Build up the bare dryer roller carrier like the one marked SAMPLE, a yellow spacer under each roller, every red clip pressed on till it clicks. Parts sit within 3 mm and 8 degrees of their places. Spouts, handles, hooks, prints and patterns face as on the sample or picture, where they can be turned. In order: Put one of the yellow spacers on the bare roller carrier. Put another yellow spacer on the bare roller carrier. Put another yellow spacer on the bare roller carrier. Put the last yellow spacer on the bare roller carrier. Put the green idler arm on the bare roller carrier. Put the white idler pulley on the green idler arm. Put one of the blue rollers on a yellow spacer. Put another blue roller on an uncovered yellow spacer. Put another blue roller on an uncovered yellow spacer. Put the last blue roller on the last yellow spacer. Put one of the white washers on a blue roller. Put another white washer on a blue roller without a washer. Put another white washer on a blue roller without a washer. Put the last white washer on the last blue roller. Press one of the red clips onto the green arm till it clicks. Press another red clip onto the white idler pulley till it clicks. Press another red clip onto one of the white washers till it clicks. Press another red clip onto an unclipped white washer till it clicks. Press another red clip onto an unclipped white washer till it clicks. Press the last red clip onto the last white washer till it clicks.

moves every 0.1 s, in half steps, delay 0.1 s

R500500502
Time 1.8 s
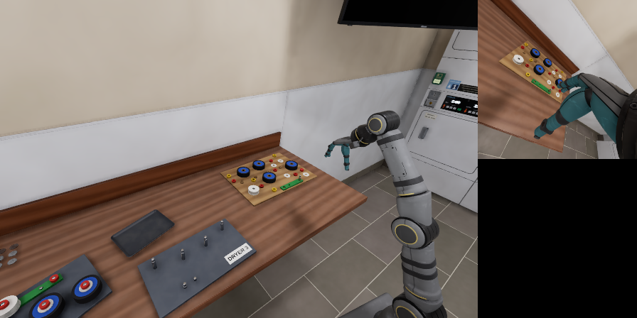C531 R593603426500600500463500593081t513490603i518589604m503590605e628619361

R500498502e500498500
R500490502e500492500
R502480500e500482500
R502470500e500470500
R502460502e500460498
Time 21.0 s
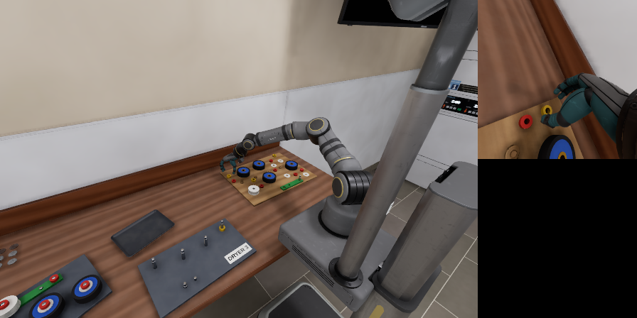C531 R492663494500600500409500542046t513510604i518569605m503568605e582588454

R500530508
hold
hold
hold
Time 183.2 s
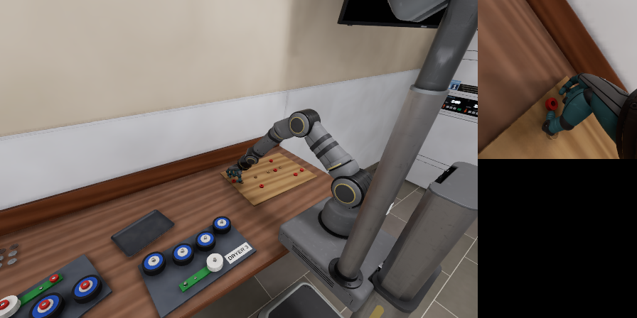C531 R499673487500600500429500570026t513513591i513566591m505537562e559570433

R502510496i501495500
R502506498i501495500
Ri501495500
Rt501501500i501495500
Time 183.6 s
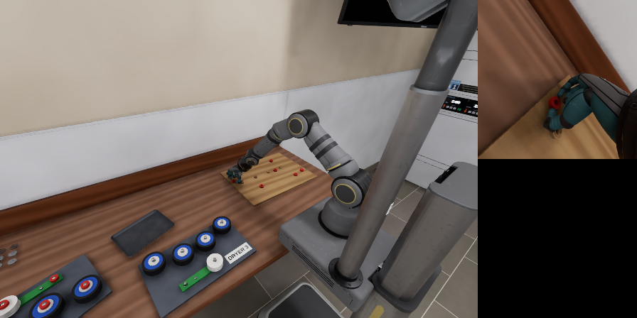C531 R499675487500600500429500570017t513518591i514559592m505537562e558570433

Rt501503500i500495500
Rt501504500i500495500
Rt500504500i500495500
Rt500504500i500495500
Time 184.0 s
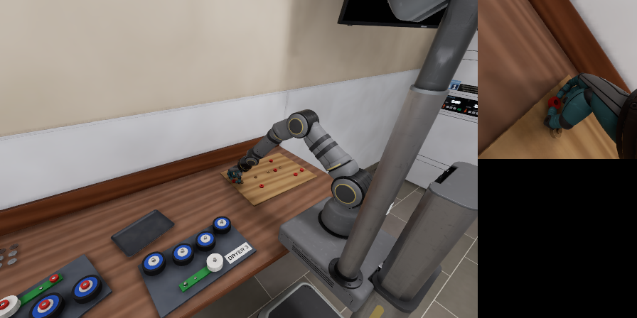C531 R499675487500600500429500570012t514521591i515553592m505537562e558570433

Rt500500499i500499499
R500498500t500502498i500498498m500500499
R500484498t500504498i501495497m500500497
R497468490
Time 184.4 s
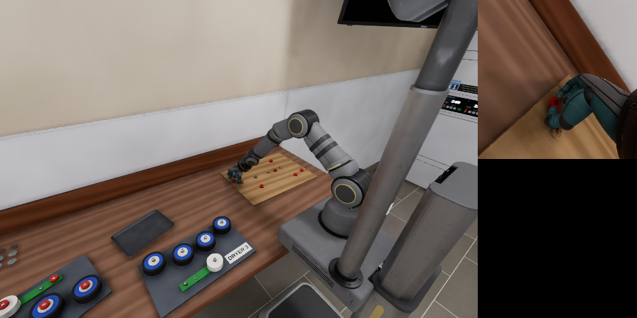C531 R499675487500600500429500570010t514522590i515552591m505537562e558570433

R492452464500498500500t500505499i501494498m500500497
R482448433500496500500m500500497
R474456399500492500500
R466468378500490500500m500500497
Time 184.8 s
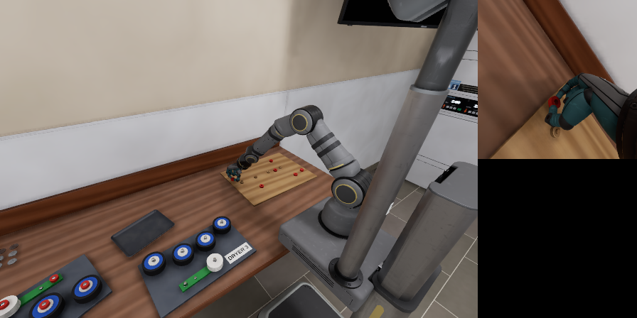C531 R497667480500600500428500569009t514524591i515552592m505537558e559565429

R464478364500486500500
R463484360500484500500
R463486360500482500500t500503498m500500498
R463488360500482500500
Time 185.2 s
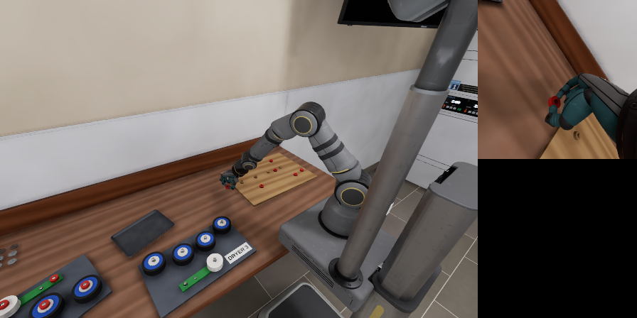C531 R491664457500600500422500563008t514524591i515552592m505537555e554559412

R463488360498482500500
R463488360498480500500m500501498
R463488360498480500500
R463488360500478500500
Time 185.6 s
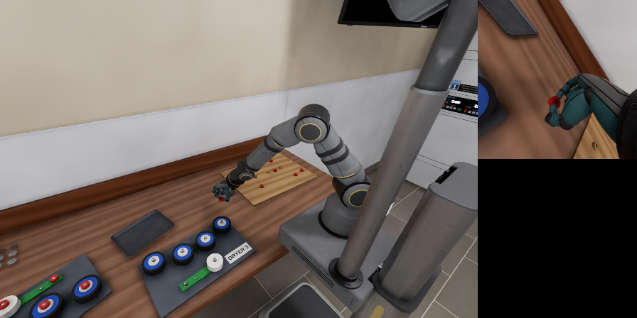C531 R485662433500600500416500554009t515524590i515553592m505537553e553556396

R463488360500478500500
R463488360500478500500
R463488360500480500500
R464488362500480500500
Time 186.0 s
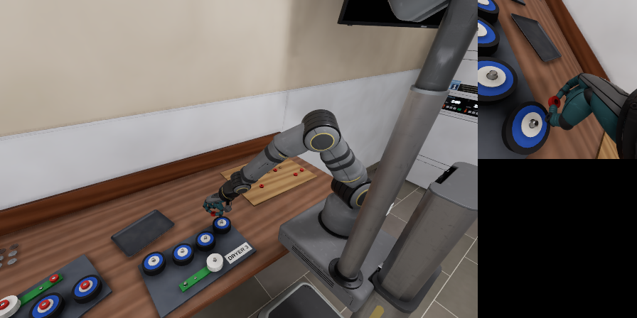C531 R479660410500600500410500543009t515524590i515553592m505538552e554555383

R464488362498480500500
R464488362498480500500e503510456
R464488362498482500500e502512460
R463488360500482500500e498518460
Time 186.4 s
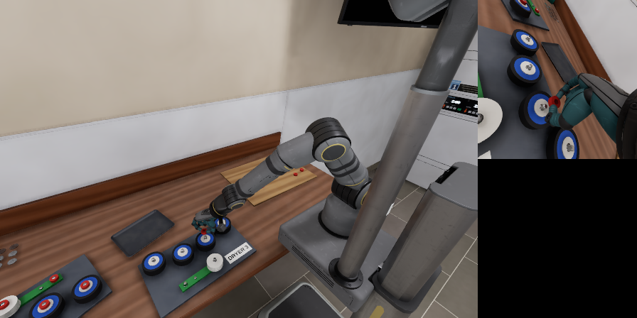C531 R473658386500600500405500532009t515524590i515553592m505538552e555557373

R464490362500484500500e495524458
R464494364500486502500e491530458
R466506376498488502500e485538457
R472522396498490502500e481544459
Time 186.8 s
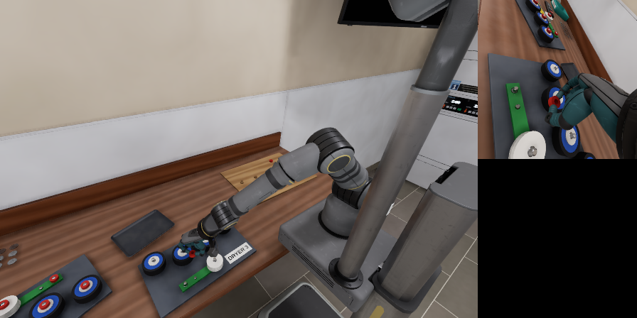C531 R467657362500600500403500524009t515524590i515553592m505538552e555560366

R482536429
R490542461500496500500
R495538486
R500530498
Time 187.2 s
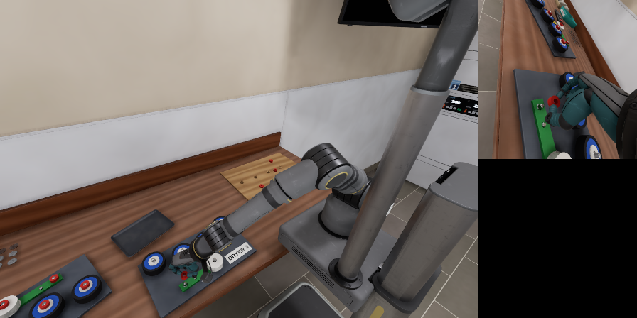C531 R464663350500600500402500520009t515524590i515552592m505538552e552567360

R500518502
hold
R500502502
hold
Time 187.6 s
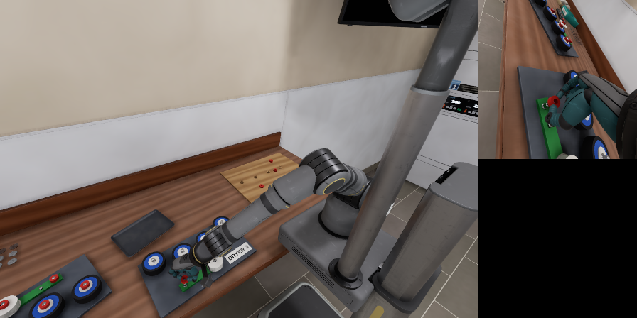C531 R464666350500600500402500520009t515524590i515552592m505538552e551570359

hold
R500502504
R500506504
R500510504
R500514502
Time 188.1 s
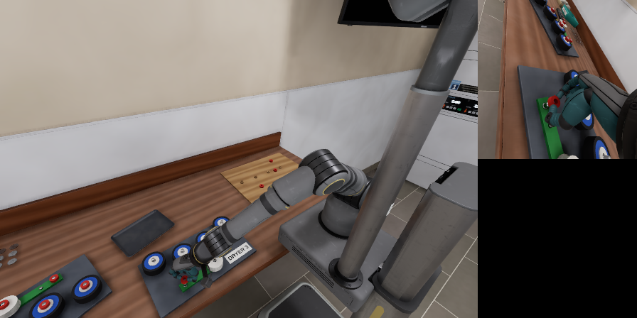C531 R463667350500600500402500520009t515524590i515552592m505538552e551570359

R500516502
R500516502
R500516502t499502499i501493496
R500516502
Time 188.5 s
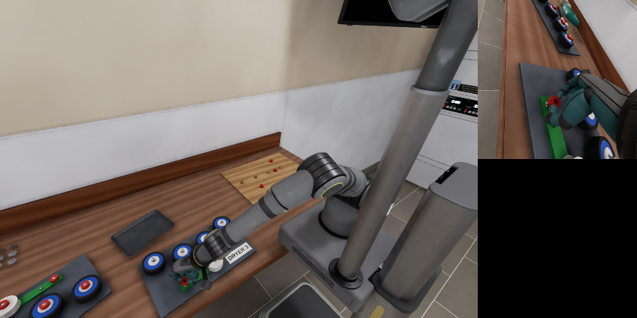C531 R463669350500600500402500520009t515524590i515552592m505538552e550572358

hold
hold
R502500502
hold
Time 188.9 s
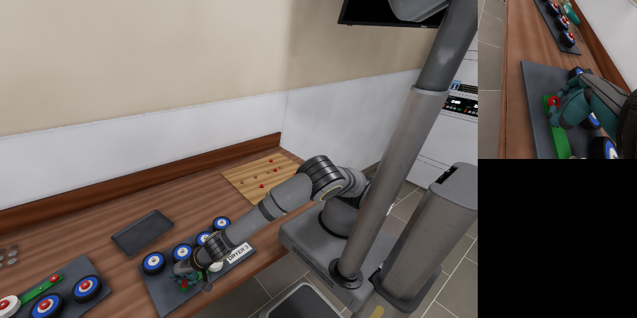C531 R463671350500600500402500520009t514524591i515552592m505538552e549574357

hold
hold
R500502502t500509496i502487493m500500502
R500504502t502518491i505480487
R500508502t503524486i506476481
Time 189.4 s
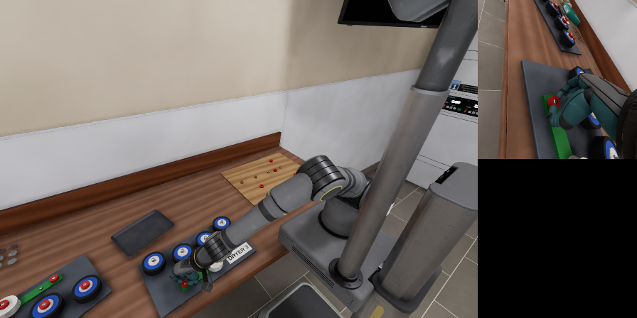C531 R464671350500600500402500520009t514524591i515552591m505538553e549574357

R500514504m500500499
R502518504t503525485i506475481
R502522502
R502524502
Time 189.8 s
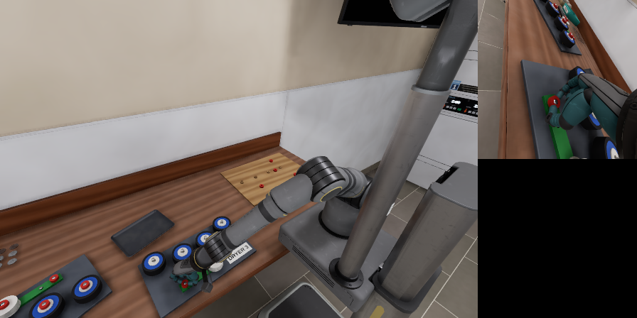C531 R463672350499600500402500520009t514524591i515552591m505538553e549574357

R502522500
R502520502i505477485
hold
R502512502
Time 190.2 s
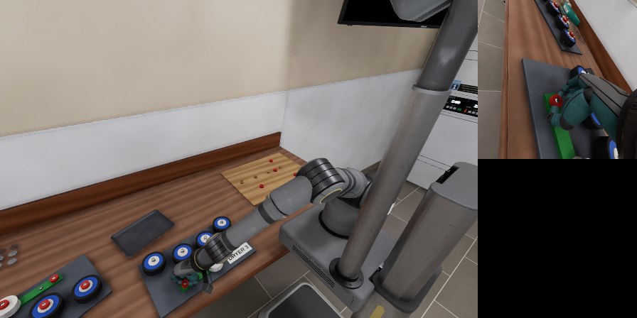C531 R463673350499600499402499520006t513525589i515550590m505538553e549575356

R502502502
R500496502
R500492502
R500490502t504524485i505477483
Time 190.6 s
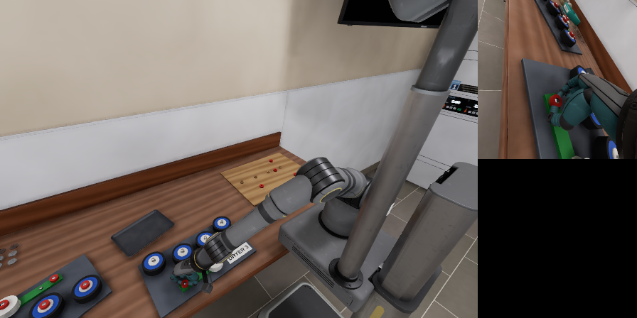C531 R463673350500600500402500520006t513525590i515551591m505538553e549575356

R500490502
hold
hold
hold
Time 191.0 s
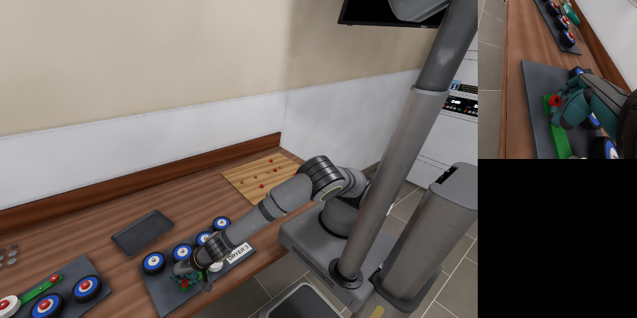C531 R463671350500600500402500520006t512525590i515551591m505538553e549574357

Rt504519489i504481488
Rt501507497i501492497
Rt500499500i500499500
Rt500499500i501501500
Rt499498499i500501499
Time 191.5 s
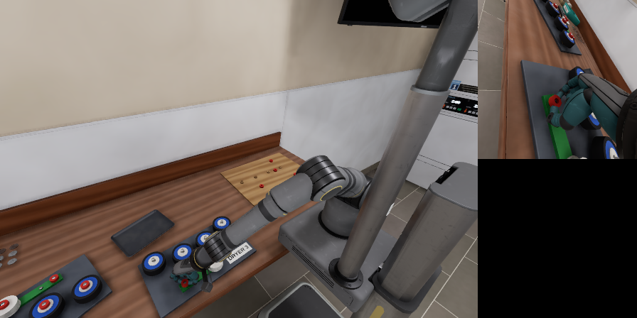C531 R463671350500600500402500520008t513525591i515552593m505538553e549574357

Rt499498499i500501499
Rt499495499i499506499m500500501
Rt501494500i499507499m500499505
Rt502496500m500498506
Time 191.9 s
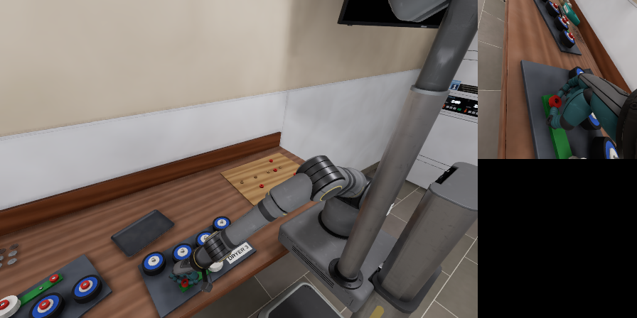C531 R463671350500600500402500520012t512521590i515555592m505538553e549574357

Rt502500500i499502500m500499506
Rm500500505
R502498502
hold
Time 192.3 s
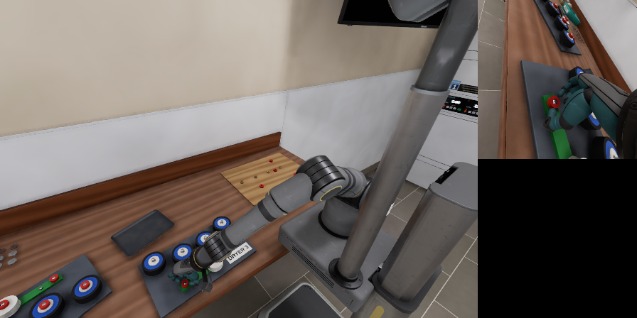C531 R463671350500600500402500520017t513518590i514560591m505536560e549574357

Rm500500501
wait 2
Rt501505500i501495500
R500498502
Ri501495500
Ri500495500
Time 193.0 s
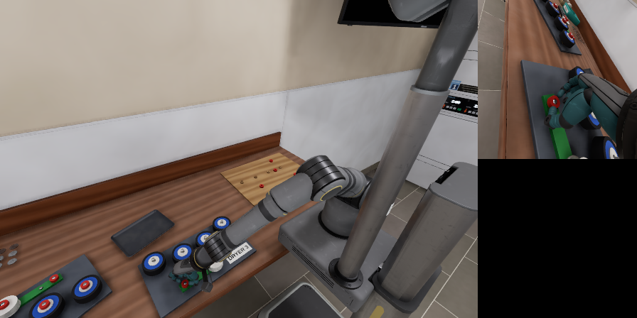C531 R464671350500600500402500520012t514522590i515556591m505536562e549574357

Rt500497500i500495500
Rt500498500i500499500
Rt501509496i502492495m500500499
Rt502520491i504484489m500500497
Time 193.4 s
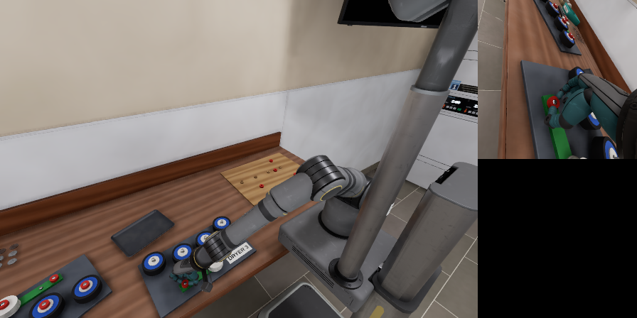C531 R463671350500600500402500520011t514521591i515553592m505536562e549574357

Rt503525486i505479484
R500498500m500500497
Rt503525485i506477483m500500497
hold
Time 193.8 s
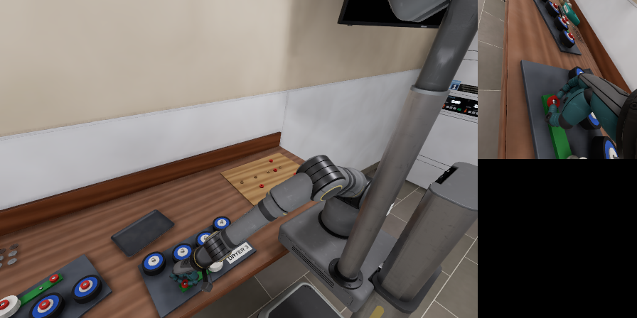C531 R464671350500600500402500520008t515524590i515552591m505536559e549573357

Rm500500497
hold
R498502500
R498504500i506476482m500500498
R500508500
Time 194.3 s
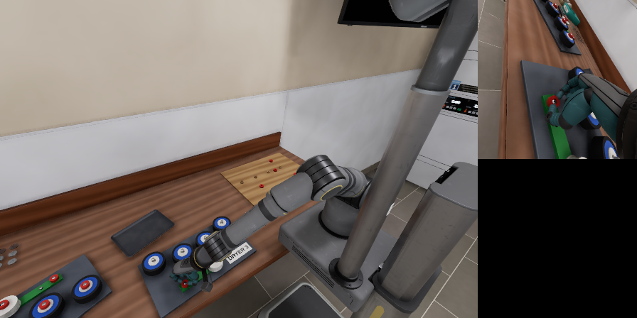C531 R464671350500600500402500520007t515524591i515552592m505537555e549573357

R500514500
R500518500
R500522500t502525484m500501499
R500528500
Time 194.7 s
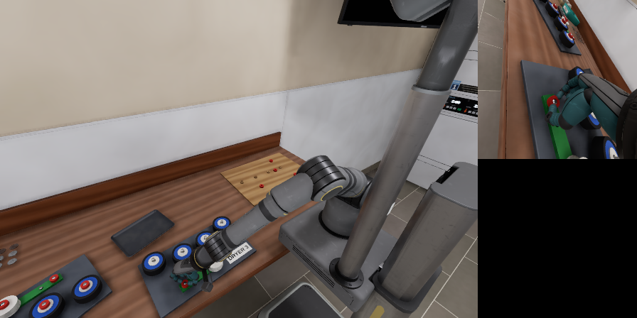C531 R464671350500600500402500520007t515524591i515552592m505537554e549574357

R498532500
R498536500
hold
R498528500
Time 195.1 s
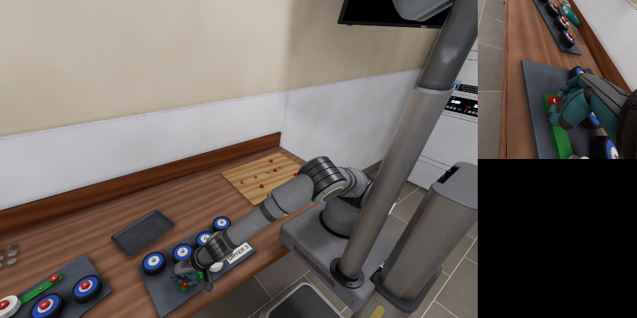C531 R464672350499600499402499520008t515525590i515553591m505538553e549575356

R498516500
R498508500
R498502500
R498498500
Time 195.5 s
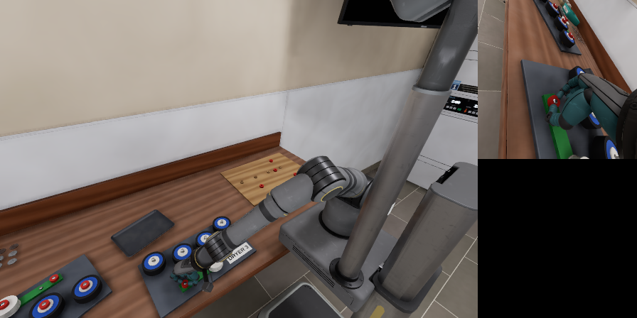C531 R464672350500600499402500520008t515525590i515553591m505538553e549574357

R498498500
R498498500
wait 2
Rt501514493i503486492
R498500500t500500499i500499500
Rt500499500i500501500
R500496500t500498500i500502500
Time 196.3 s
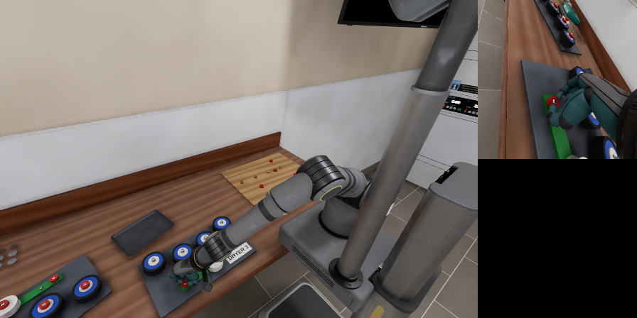C531 R464671350500600500402500520008t515524591i515552592m505538553e549574357

R500480502t500498500i500503500
R502462506t500497500i500503500
R514444525500502500500t499492499i499509499m500499503
R527440548500504500500t499493500i499509499m500499506
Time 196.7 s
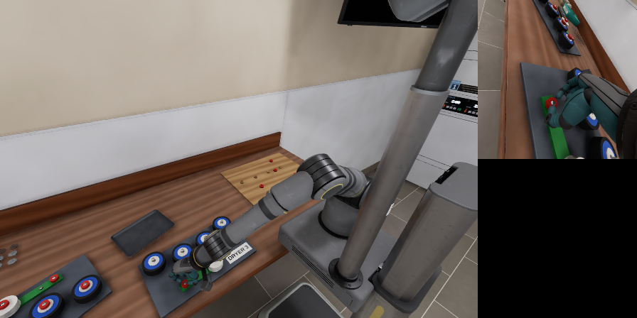C531 R463669350500600500402500520012t515522591i515555593m505538553e550572358

R545450579500506500500m500499507
R556466601500508500500t499499500m500500505
R565484616500510500500m500500504
R570492622500512498500
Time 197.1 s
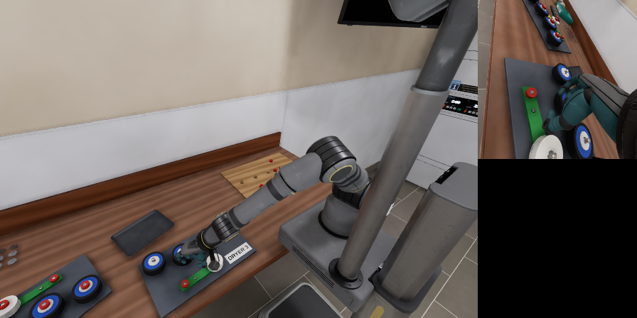C531 R469660360500600500403500523023t514515591i514564592m505536560e556562362

R570498624500512498500
R570500624500512498500
R570500622500514500500
R572500622500514500500
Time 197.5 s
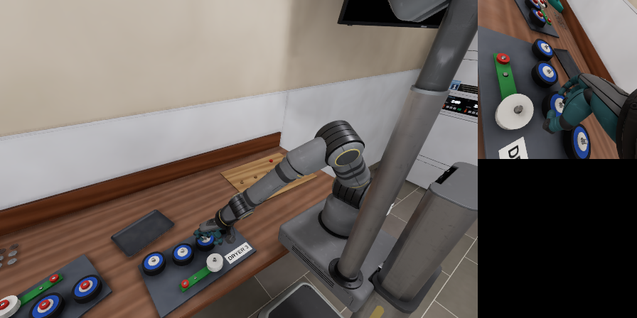C531 R480659381500600500404500529022t513515591i514564592m505536562e560556368

R572498622500516500500
R570500624500516498500
R570500622500516498500
R570500622500516498500e505486544
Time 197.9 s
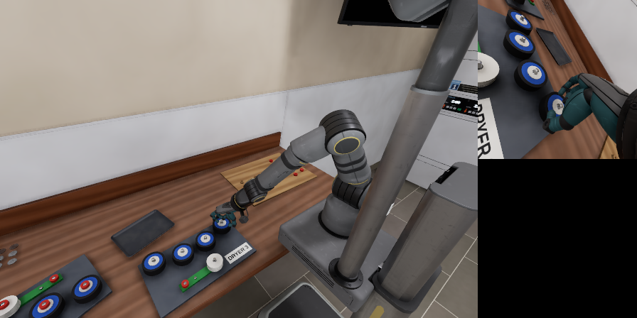C531 R492659401500600500407500537022t513515591i514564592m505536562e563551375

R570498622500516500500e503488544
R570498622500516500500e501490548
R570500622500516500500e501492556
R570500624502516500500
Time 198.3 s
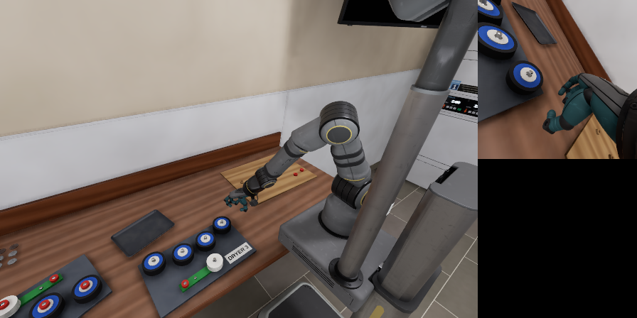C531 R503659422500600499411500545022t513515591i514564592m505536562e564549383

R570498622502516500500
R570498622500514500500
R570498622500514500500
R570500624500514500500e488510559
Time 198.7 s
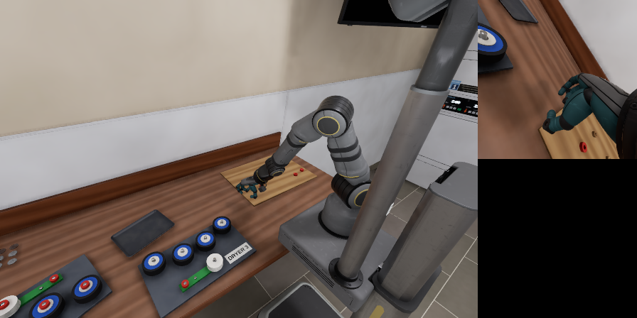C531 R515659442500600500415500553022t513515591i514564592m505536562e564549393

R570500624500512498500e479518555
R569504620500510498500
R565516612500510498500
R558530601500508500500
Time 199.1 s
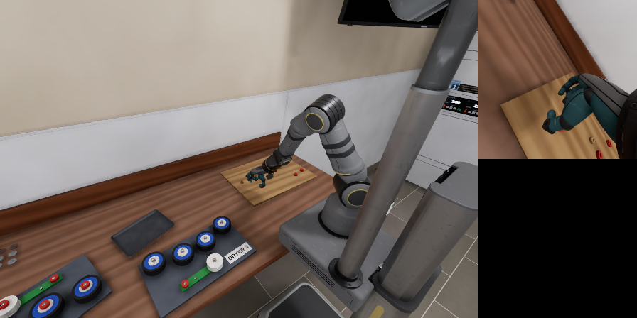C531 R526659463500600500419500559022t513515591i514564592m505536562e561551403

R541548574
R525562545
R511562519502502500500
R504552508
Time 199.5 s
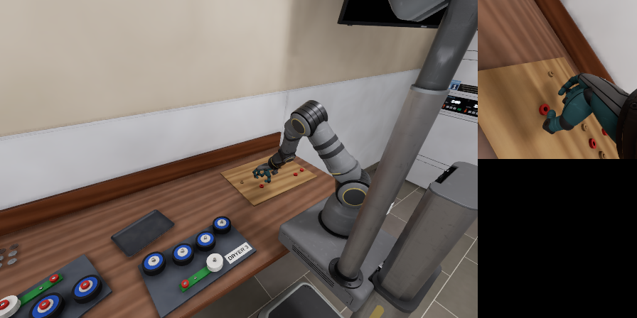C531 R534666477500600499421501562022t513515591i514564592m505536562e554559413

R502532502
hold
hold
hold
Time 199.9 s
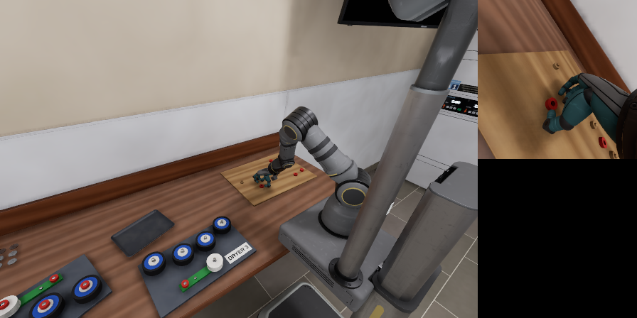C531 R534673478500600500422500562022t513515591i514564592m505536562e550564416

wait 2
R500506500t501505500i500495500
R500510500
R502510500t501505500i501495500
Ri500495500e492508498
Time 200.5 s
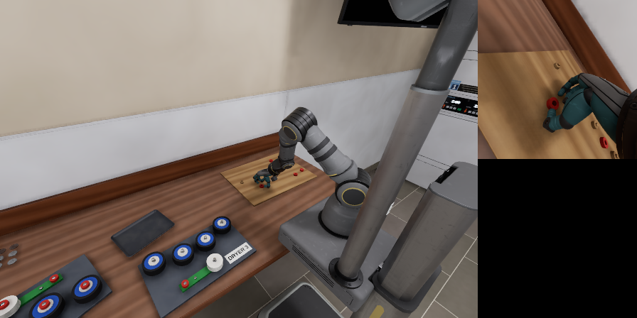C531 R534674477500600500422500562018t514518591i514561592m505536562e550565416

Ri501495500
Rt500501500i500495500
Rt500502500i501495500
R500500502t500503500i500495500
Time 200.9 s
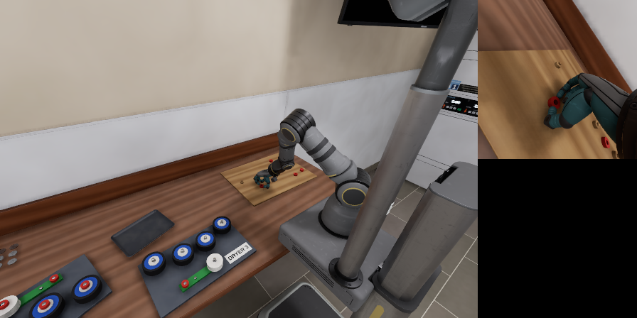C531 R534675477500600500422500562012t514521591i515555592m505536562e549566416

Rt501504500i501495500
R500498500t500500499i500499499
R500486498t500503498i501497498m500500499
R498472492500498500500t500505497i501496497m500500497
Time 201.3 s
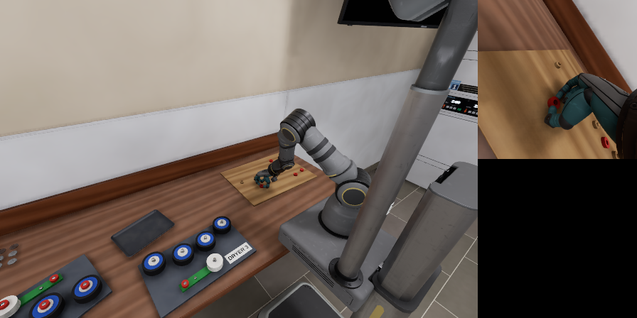C531 R534674477500600500422500562010t514522591i515552592m505536562e549566416

R486456473
R477448447500494500500t500505498i501494497m500500497
R461452416500492500500m500500497
R453462395500488500500
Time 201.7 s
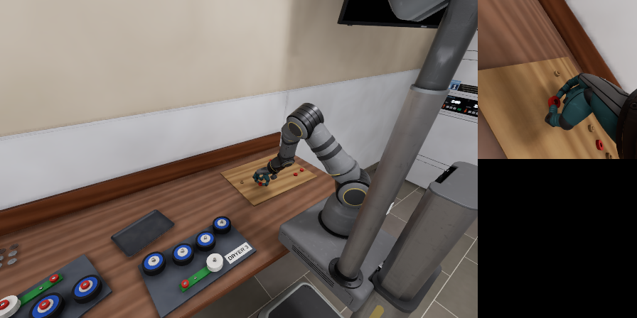C531 R532667472500600500421500561008t515524590i515553592m505536559e552560412

R447474383498484500500m500500497e536456430
R444480377498482500500
R442482377498480500500
R442484377500480500500m500500498
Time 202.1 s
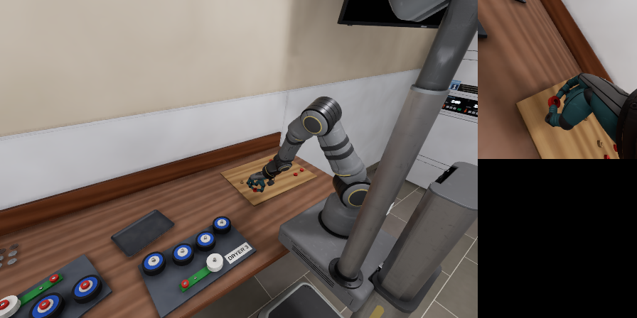C531 R523663452500600500416500554008t515524590i515553592m505536555e559552400

R444484377500478500500
R444484377498478500500
R444484377498476500500
R442484377498476500500m500501499
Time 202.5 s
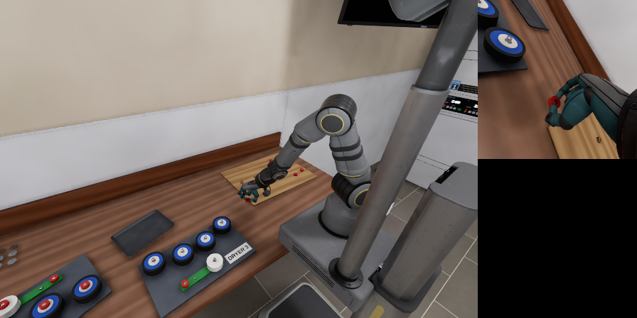C531 R513660431500600500410500543008t515524590i515553592m506536554e566547392

R444484377500476500500
R442484377500478500500
R444484377498478500500
R444484377498478500500
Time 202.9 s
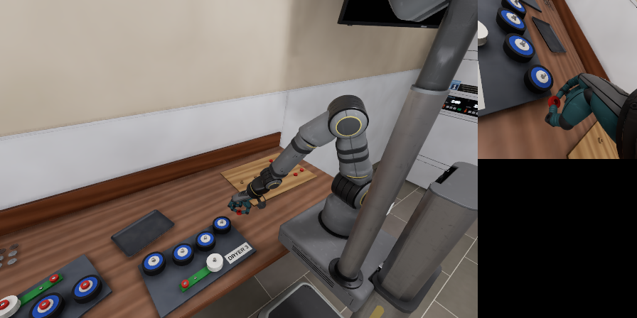C531 R504657410500600501405500530008t515524590i515553592m505537553e569546385

R444482377498478502500
R444482377500480502500
R445484379500482500500
R445490383500484500500
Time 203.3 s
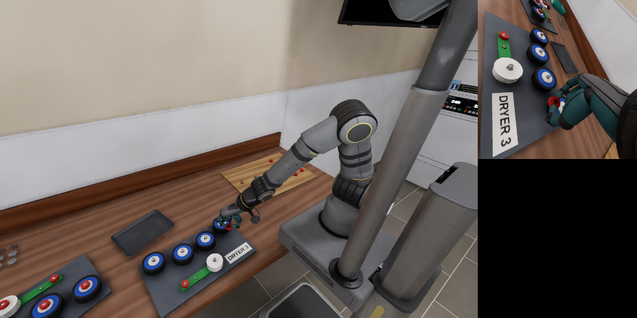C531 R494655389500600500402500518008t515524590i515553592m505537553e570547378

R449500395498486500500
R458512410498490500500
R470524436498494500500
R481530459500496502500
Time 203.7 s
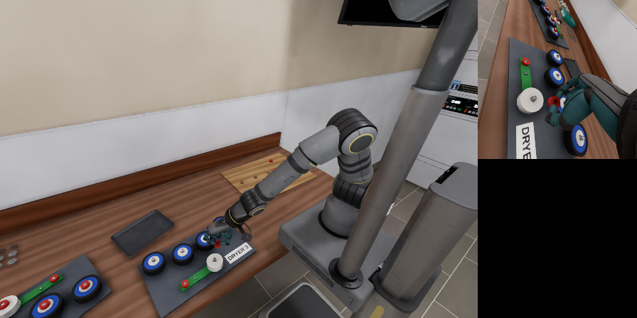C531 R486655371501600500401501511008t515524590i515553592m505537553e567550371

R491532481
R498526494
R500516502
hold
